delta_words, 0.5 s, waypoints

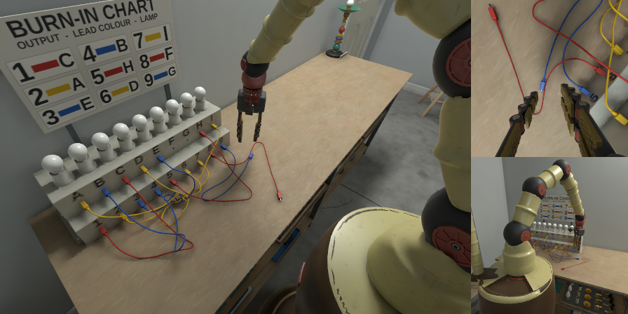R 61 566 697, -1 100 1, -99 -2 10, 44. Base. Camera 688, 2 70 72, 100 -2 0

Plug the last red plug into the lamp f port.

R right 12 down 50 cw 14 tipright 1 B500500500
